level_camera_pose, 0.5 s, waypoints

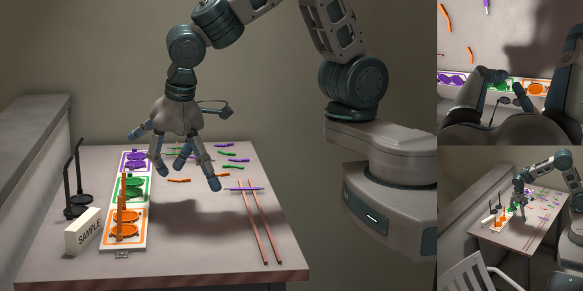R -100 403 1110, -14 98 16, -66 3 -75, 19, tips 0 -18 157, 124 0 139, 0 19 157, -124 0 138. Base. Camera 494, 0 31 95, 100 0 0
R475601527486598516434503425019t500500500i500500500m500500500r500500500 B500500500

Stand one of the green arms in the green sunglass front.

R471606577492600502480501402019m500501500
